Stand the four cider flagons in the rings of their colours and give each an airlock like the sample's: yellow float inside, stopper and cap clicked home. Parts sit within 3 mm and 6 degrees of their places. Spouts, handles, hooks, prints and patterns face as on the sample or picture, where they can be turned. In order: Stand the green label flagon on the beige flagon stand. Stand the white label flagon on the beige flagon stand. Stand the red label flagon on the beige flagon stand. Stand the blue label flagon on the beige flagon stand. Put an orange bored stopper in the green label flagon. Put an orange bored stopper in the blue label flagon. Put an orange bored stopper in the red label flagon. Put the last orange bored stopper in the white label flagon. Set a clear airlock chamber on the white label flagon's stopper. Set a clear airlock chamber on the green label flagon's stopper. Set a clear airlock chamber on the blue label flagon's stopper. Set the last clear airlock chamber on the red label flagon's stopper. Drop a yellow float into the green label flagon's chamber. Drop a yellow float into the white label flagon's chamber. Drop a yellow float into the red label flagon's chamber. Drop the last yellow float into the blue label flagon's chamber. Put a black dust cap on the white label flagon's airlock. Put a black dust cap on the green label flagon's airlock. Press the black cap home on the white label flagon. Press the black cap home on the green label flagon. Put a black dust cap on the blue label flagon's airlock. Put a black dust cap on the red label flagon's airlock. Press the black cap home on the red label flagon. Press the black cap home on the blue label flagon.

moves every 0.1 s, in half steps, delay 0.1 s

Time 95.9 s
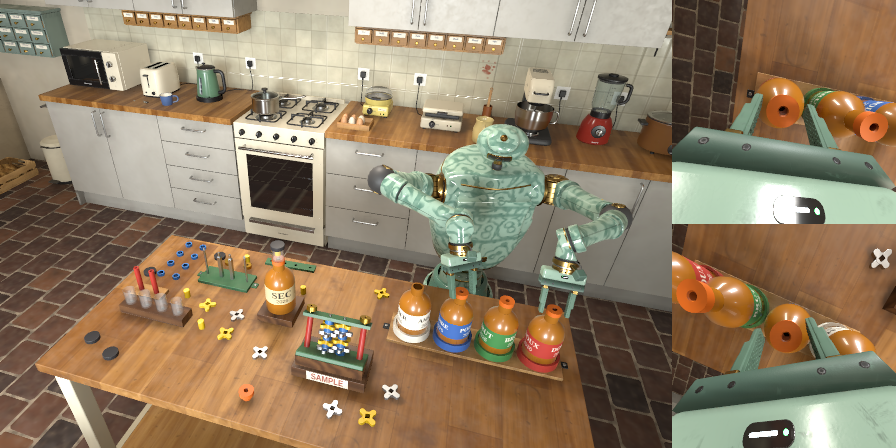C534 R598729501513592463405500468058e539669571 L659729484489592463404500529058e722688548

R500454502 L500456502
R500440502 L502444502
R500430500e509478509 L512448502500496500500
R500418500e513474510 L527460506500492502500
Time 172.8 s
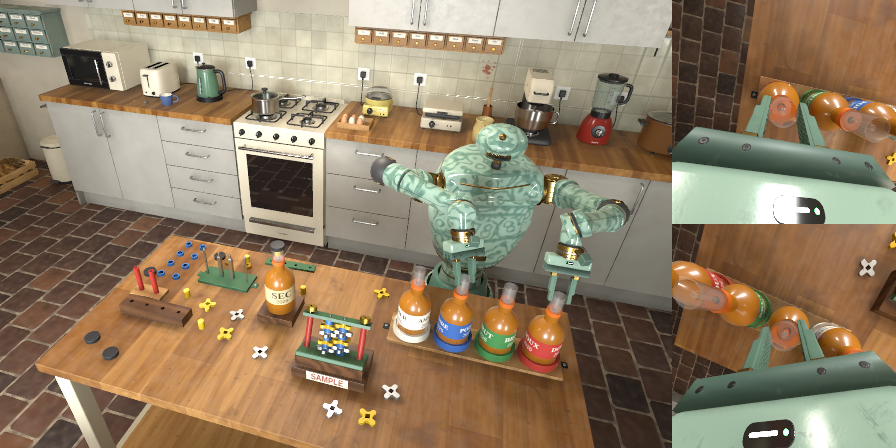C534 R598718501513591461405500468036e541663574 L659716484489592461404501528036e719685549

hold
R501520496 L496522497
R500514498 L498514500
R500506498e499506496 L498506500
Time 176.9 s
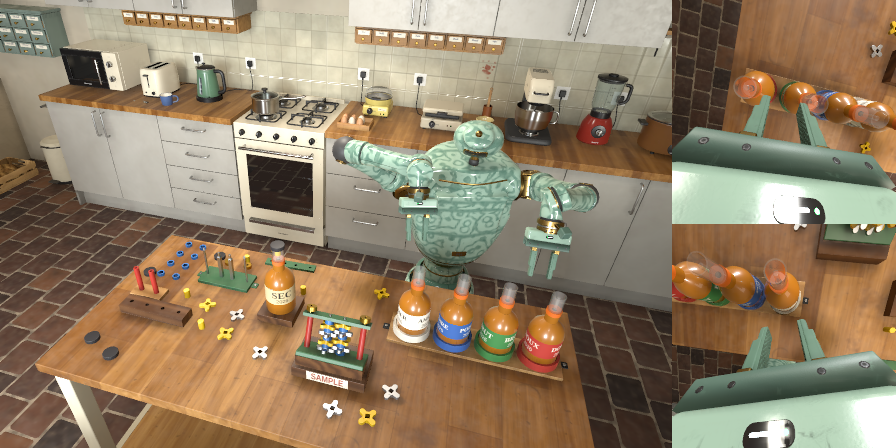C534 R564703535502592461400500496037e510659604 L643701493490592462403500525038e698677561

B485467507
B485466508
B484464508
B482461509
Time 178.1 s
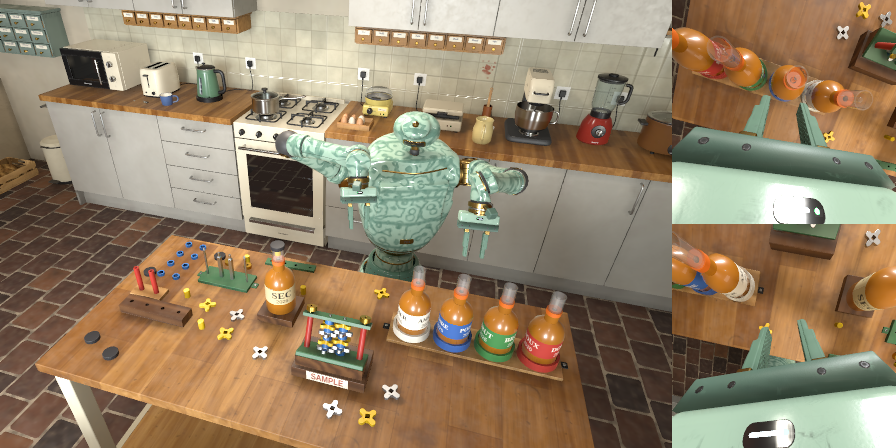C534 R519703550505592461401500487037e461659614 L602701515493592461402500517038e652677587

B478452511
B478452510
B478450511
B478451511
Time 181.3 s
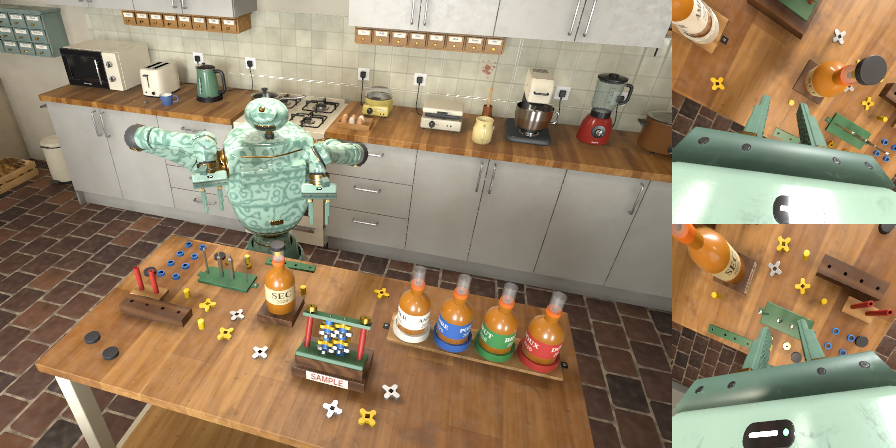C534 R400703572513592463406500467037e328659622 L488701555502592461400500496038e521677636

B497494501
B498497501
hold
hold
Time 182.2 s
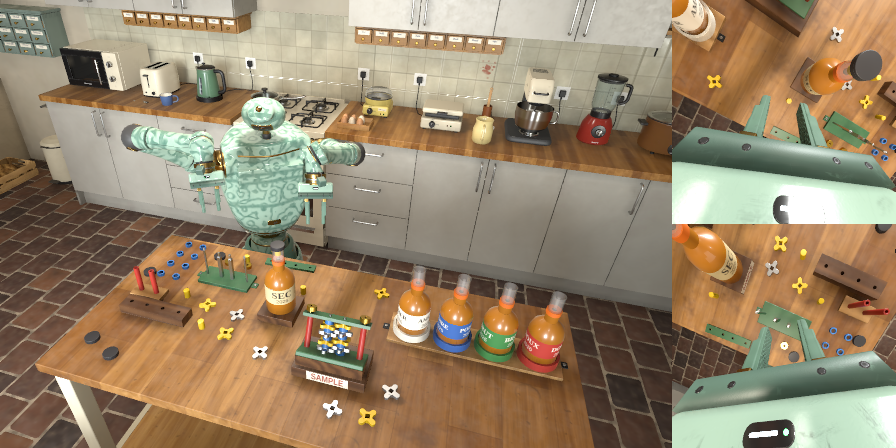C534 R398703572513592463406500467037e325659622 L486702556502592461400500496038e519677637

R484538487498528500500 L441550544500516500500
R480544485498532500500 L433558553500520500500
R480548485500534500500 L429560556502522502500
R480548485500534500500 L429560554502520502500
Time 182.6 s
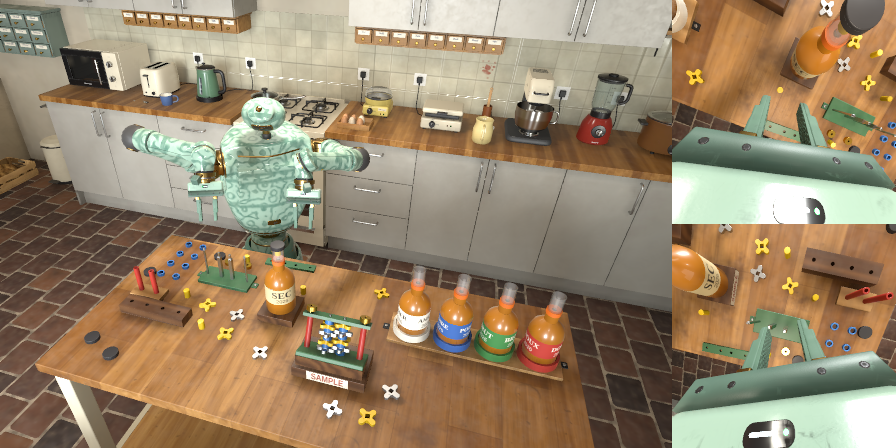C534 R395711570506592461401500485037e326659621 L475711564498592460400501507038e523683638

R480548483500534500500 L429562554500520500500
R478548485500536500500 L429562554500522500500
R480548485498536500500e515504482 L431562554502522502500
R480548485498534500500 L431562554502520502500
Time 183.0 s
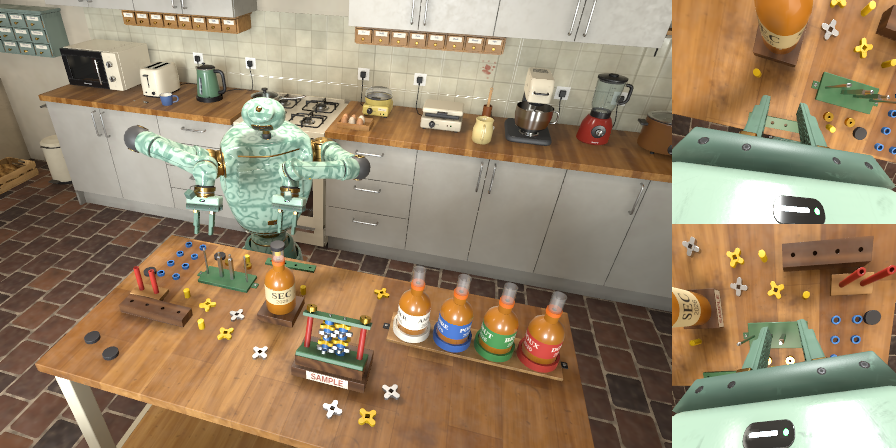C534 R390723565494592462401500515037e330658618 L458727577491592461403501525038e523691636

R480548485500534500500 L429562556502520500500
R480548485500534500500 L429560556500520500500
R480548487498534500500 L429560554500520502500
R480548487498534500500 L429562554500522502500e464548486
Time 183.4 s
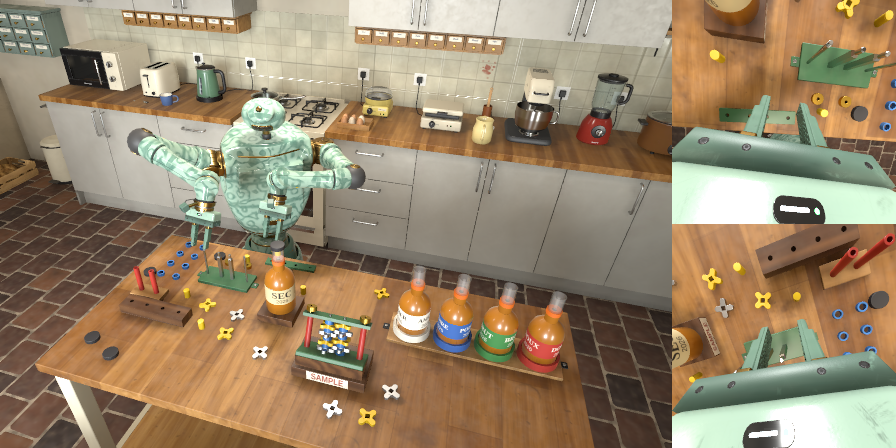C534 R387733562485592464407500538037e335659613 L444739587486592464407501537038e519700632

R482546485500534500500e519520470 L431560554500522500500
R482548485500534500500e511532467 L433558553502520500500
R480548485498534500500e509536469 L440552548502516500500
R482548485498534500500e508536471 L454540538500514502500
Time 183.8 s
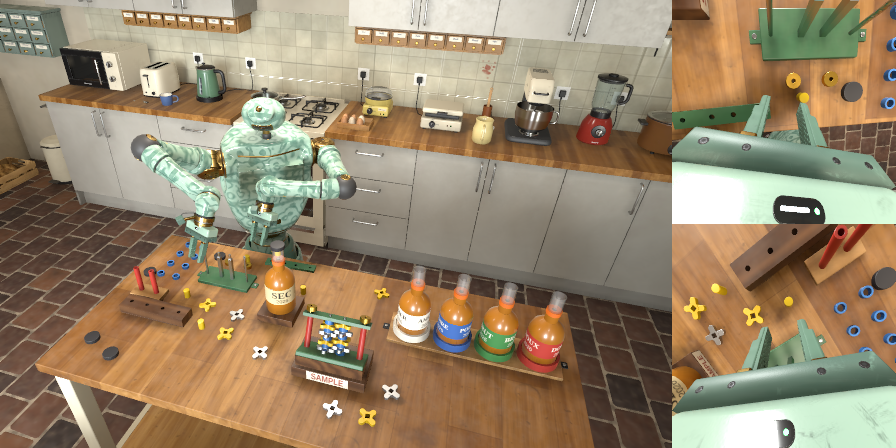C534 R382746558475592470423500563037e339663607 L427755600479592467415500553038e510709629

R484548487500532500500e512532474 L470526526500510502500
R486546488500532500500e514530476 L486512512
R486540488498530500500e509530479 L497504504
R489530492498522500500e504526484 L500500502
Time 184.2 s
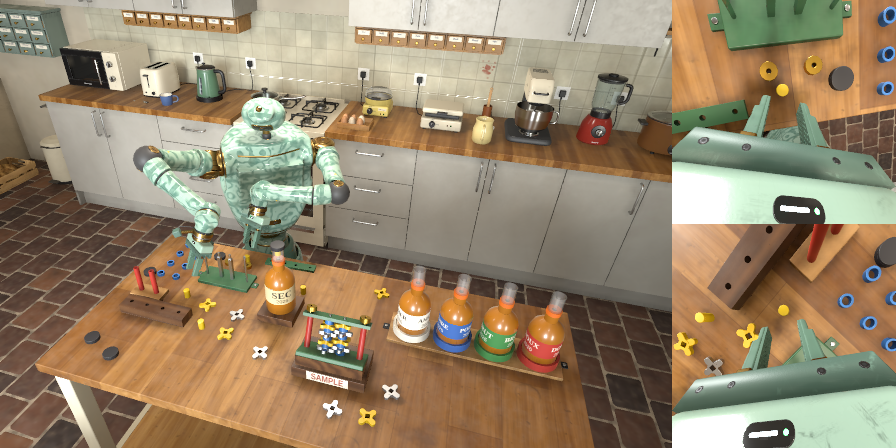C534 R378756555469592477439500579037e342670601 L419762606477592469420500559038e505714628

R493520495500514500500e503516490
R496508497500506500500e505506495
hold
R500498502
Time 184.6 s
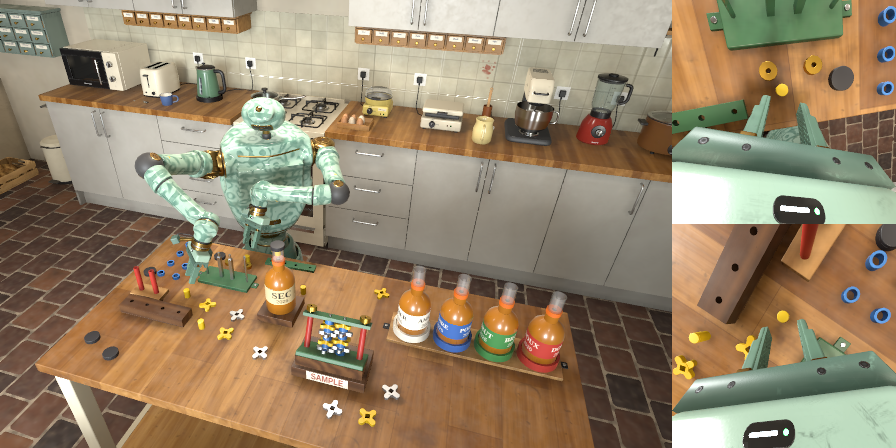C534 R376762553466592482452500588037e343674599 L419762606476592469420500559038e505714628

hold
hold
hold
hold
R491510495 L494506489
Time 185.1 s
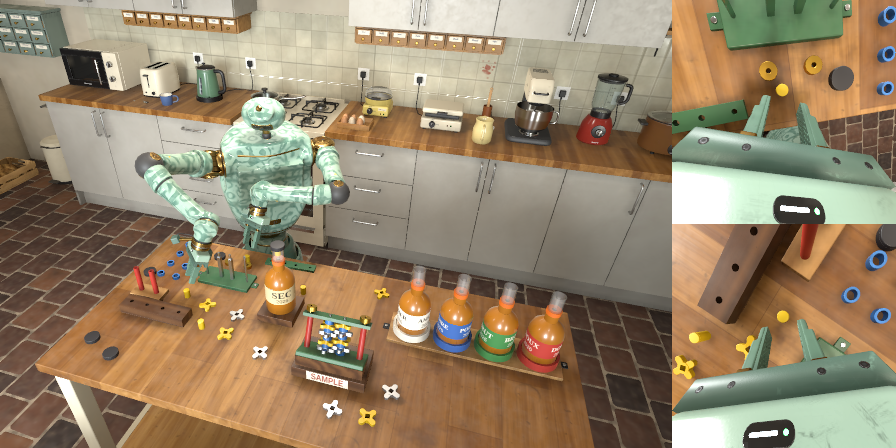C534 R376762553466592481452500588037e343674599 L419762606476592469420500559038e505714629

R479520489 L487516478
R476530486 L484528473500500498500
R478536487 L485532476
R485534492 L490530486498500500500
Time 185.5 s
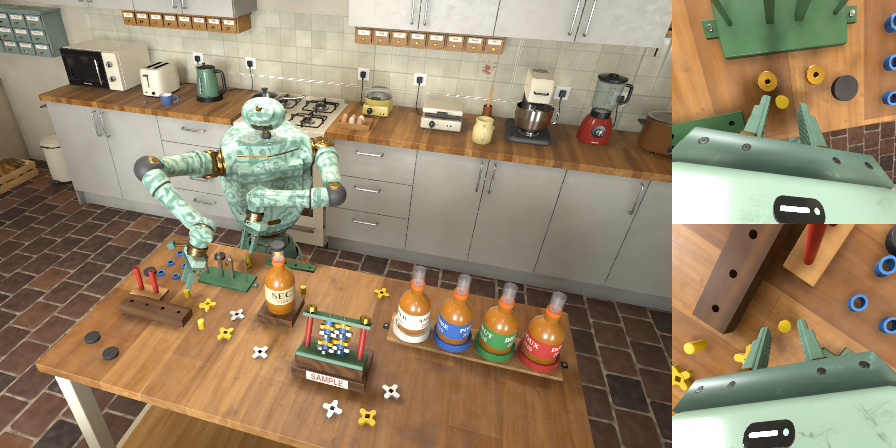C534 R372767551465592481452500588037e341677598 L417766601477592469420500559038e502716628

R494526499 L497524495
R500514502 L500514500
hold
hold
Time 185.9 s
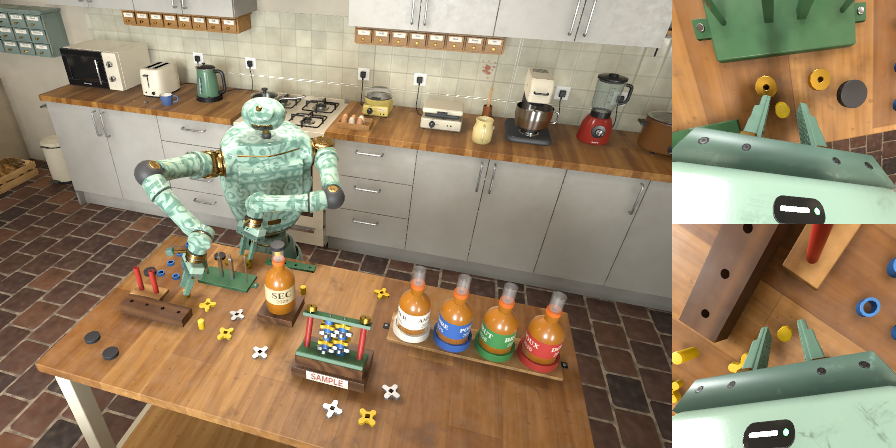C534 R370772550465592481452500588037e341680597 L416771600477592468420501559038e500719629

R500498500500500498500
hold
hold
R500498502500500500477 L500498500500500500476
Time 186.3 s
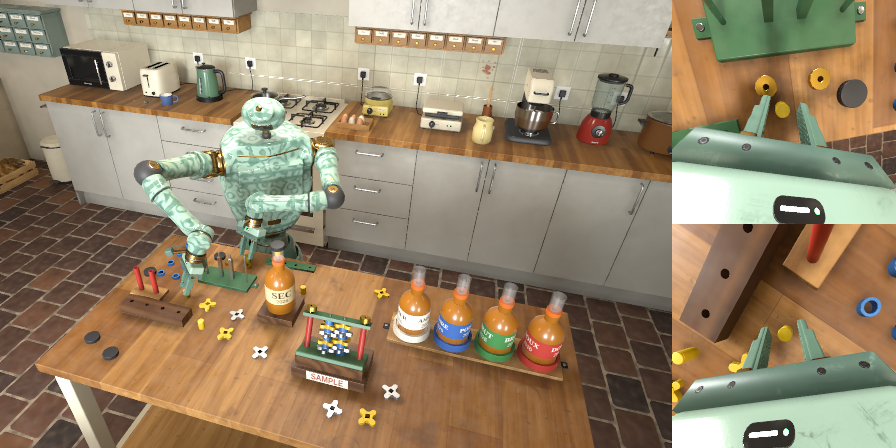C534 R370772550466592481452500588037e341681597 L416771600477592468420501559038e500719629

hold
hold
hold
R500496500 L500496502
R500480500 L500480502
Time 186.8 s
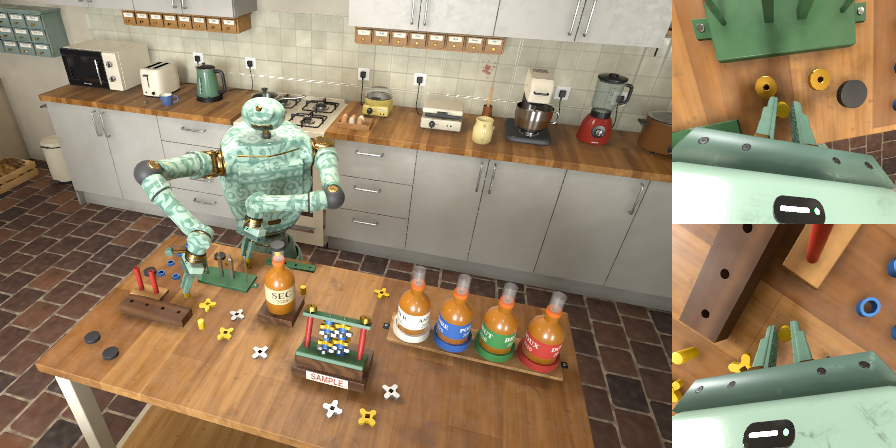C534 R370772550466592482452500588019e341681597 L416771600477592468420501559019e500719629

R502462502 L502460500
R503438505500498500500 L510436498
R505420507500492502500e482468524 L521422495500496500500
R512416512500480502500e478470527 L541422494500492500500
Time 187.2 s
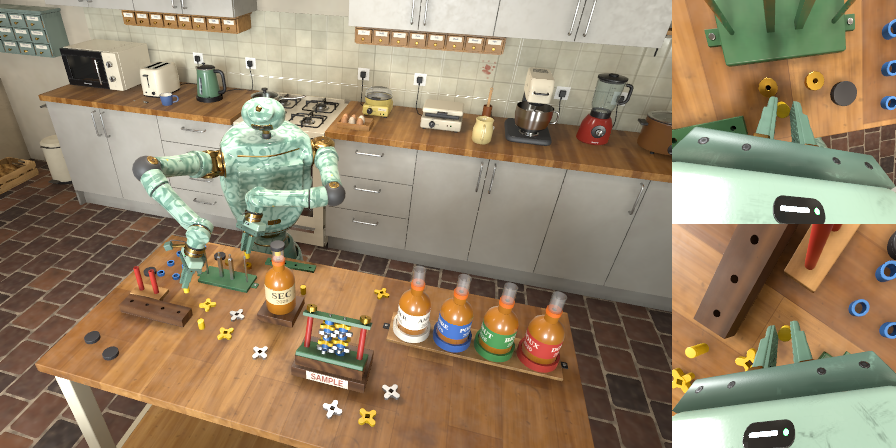C534 R371766550466592481452500588019e340676599 L416765600477592468420501559019e501713628

R518422515500472500500 L562428491500488500500
R522432517500468500500 L577434487500486500500
R521440519502466500500 L583436486500486498500
R521444519502466500500 L585440487500486498500
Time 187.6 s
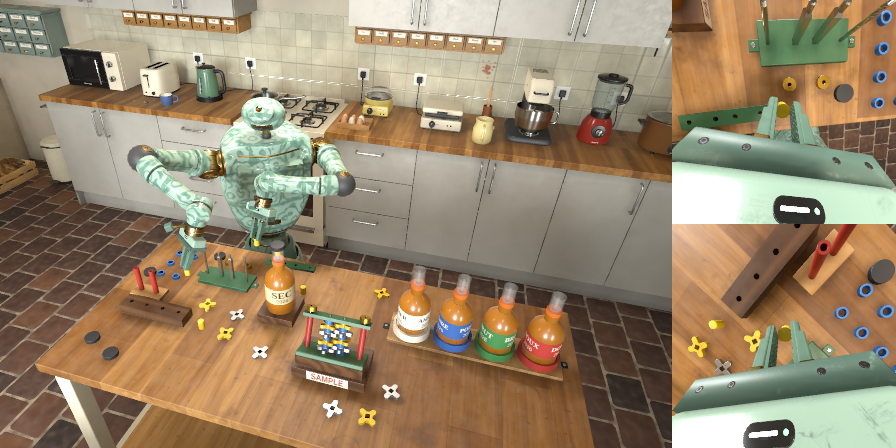C534 R374748552470592475438501578019e334670606 L427748598479592467416500554019e512704630

R523442520500464500500 L587438485500484498500
R523442520500466500500 L585440487500484498500
R523440520500466500500 L587438485500484498500
R523442520502466502500e485492518 L587438485500484500500
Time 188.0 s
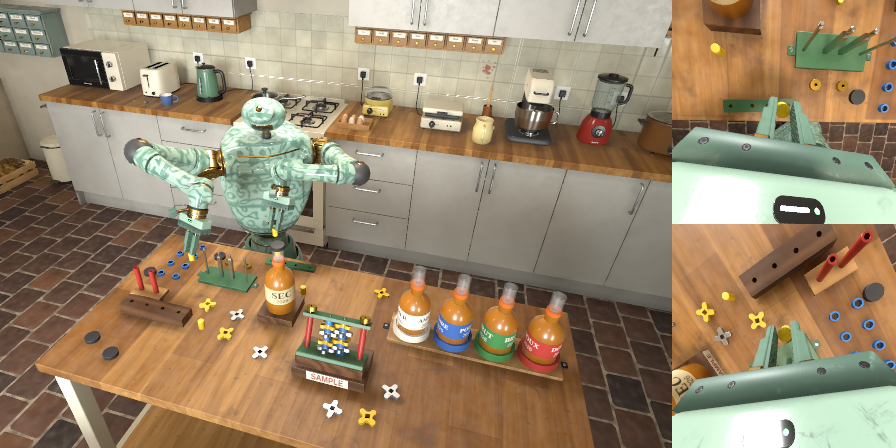C534 R379736556478592468419501559019e330666611 L446734595483592464410501544019e525695636

R523442520502466502500e488496514 L587440487500484500500
R523442520500466500500 L585440487500484498500
R523442520500466500500 L585438487500486498500
R523442520502466500500 L585438487500484498500
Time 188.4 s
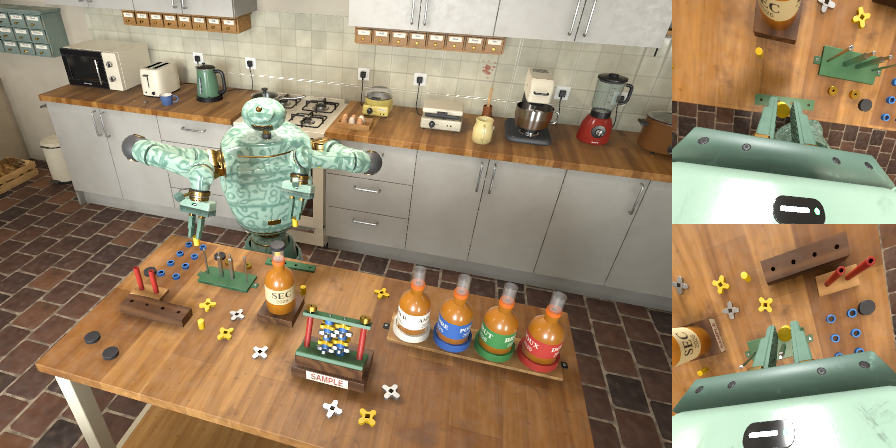C534 R385721561488592463405500532019e327665615 L468719591488592463405501531019e536688645

R523442520502466500500 L585440487500484498500
R523442520500466500500 L581442486500486500500
R523442522500466500500 L573446489500486500500
R523442522500466500500 L556458490500488498500
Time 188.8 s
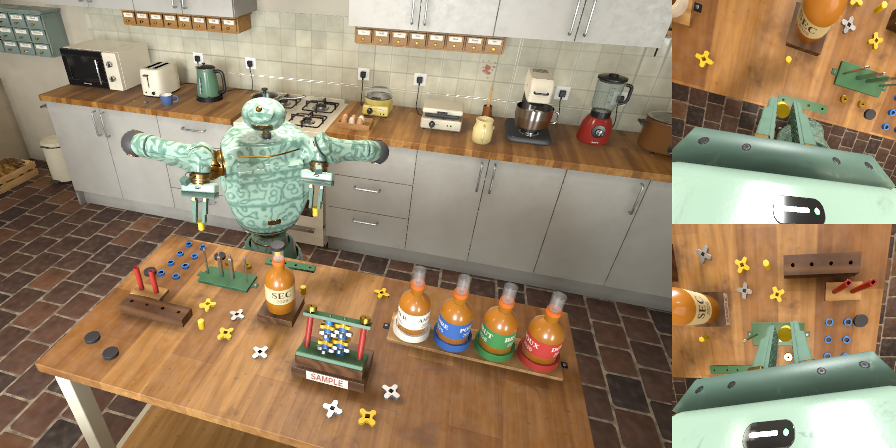C534 R390708566498592461400500506019e326662618 L486706589492592462402500521019e543681653

R523442522500466500500 L537472494
R521446519502468500500e504494503 L518488499500496500500
R520450517502470500500 L506496501
R516464515500478500500
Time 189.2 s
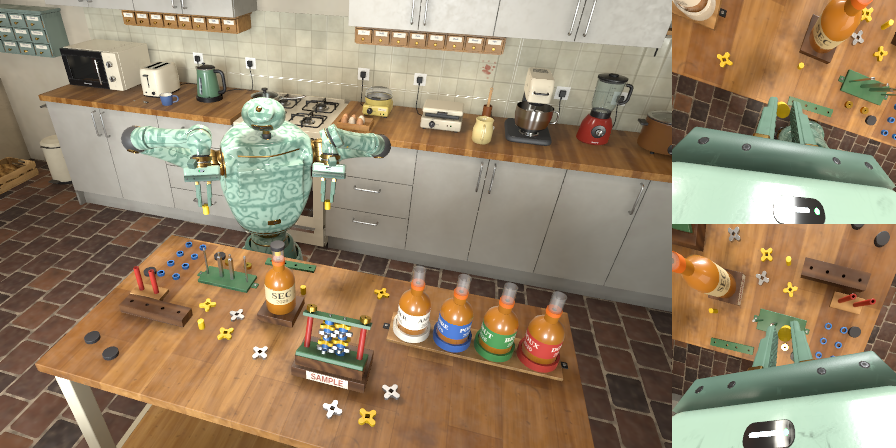C534 R395695570508592462402500479019e326660620 L495699587495592462401501515019e544677657

R511476510500486500500
R505486505
hold
hold
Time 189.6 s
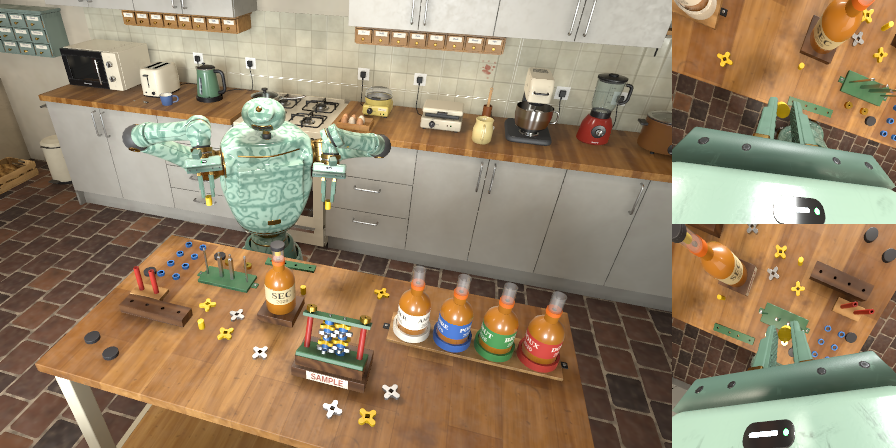C534 R397689572512592464405500467019e327658621 L495699587495592462401501514019e544677657

hold
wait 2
R498500502
hold
hold
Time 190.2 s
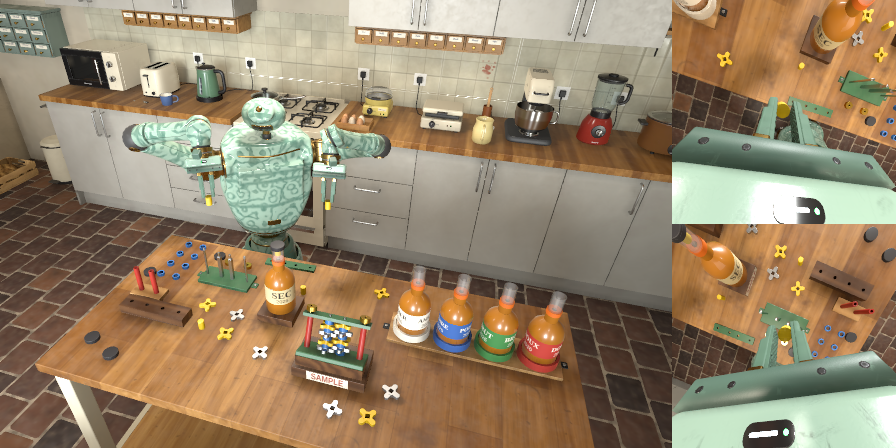C534 R397689572512592464405500468019e327658621 L495699587495592462401501514019e544677657

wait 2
R500500500 B501501500
B502503499
B503506498
B505508498
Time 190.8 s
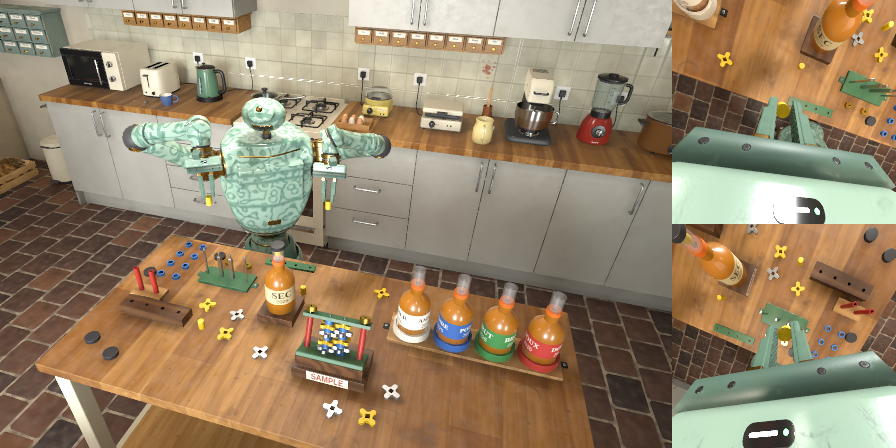C534 R398689572512592464405500468019e328658621 L496699587495592462401501514019e545677657

B506510498
B507512497
B509514496
B510516495
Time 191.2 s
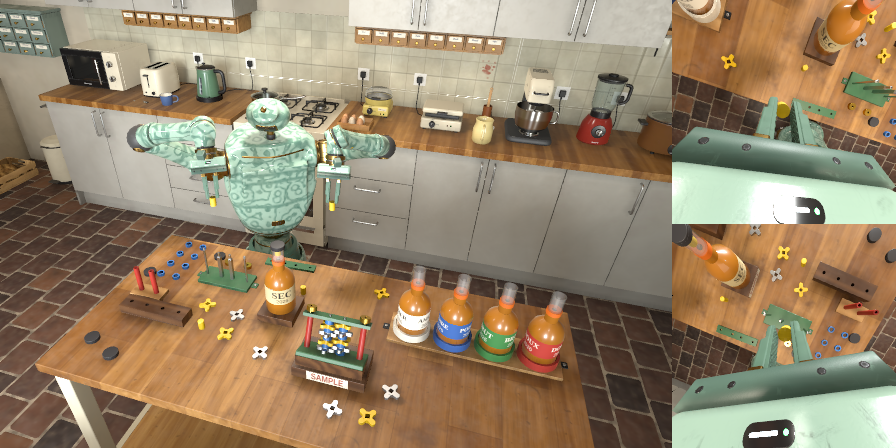C534 R402689571512592464405500469019e332658620 L500699585495592462401501515019e549677655

B511519495
B513521495
R502498502 B514522494
B515524493
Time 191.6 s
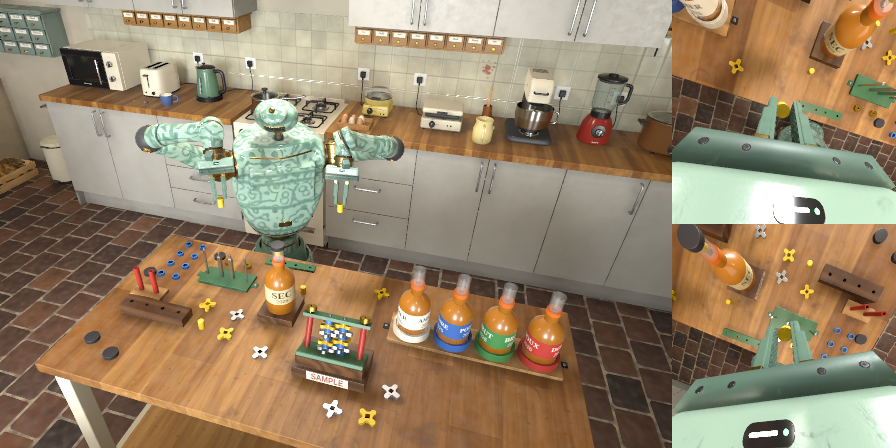C534 R409689570512592463405500470019e340658620 L507699582494592462401501517019e558677651

B516526493
B517528493
B518529492
B519530491
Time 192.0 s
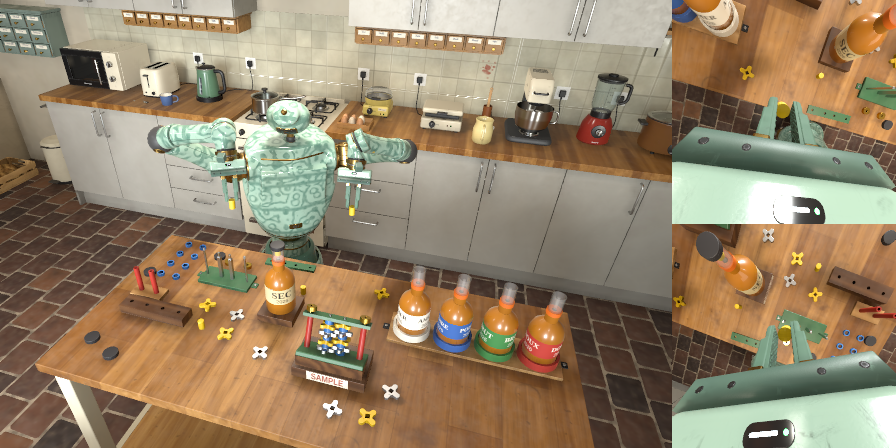C534 R417689567511592463404500472019e351658619 L516699578493592462402501519019e570677645

B520532491
B521534491
B522535491
B523536490
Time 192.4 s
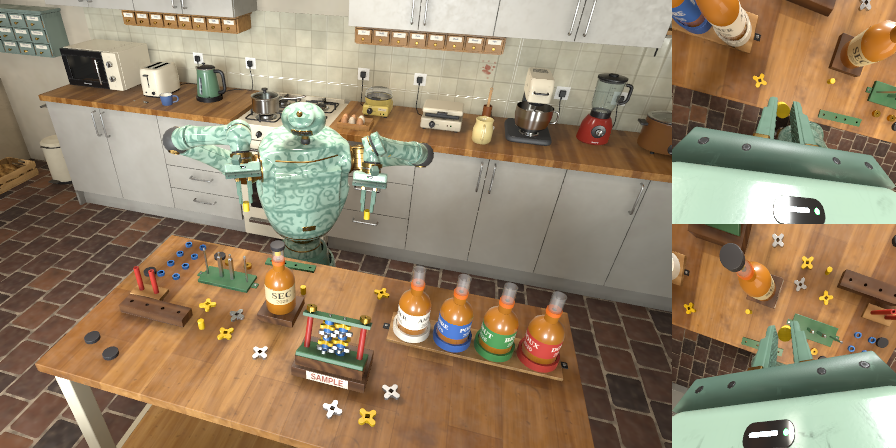C534 R430689564510592463403500474019e365658617 L528699572492592462402501521019e584677637

B523537490
B523538490
B524539489
B525540489
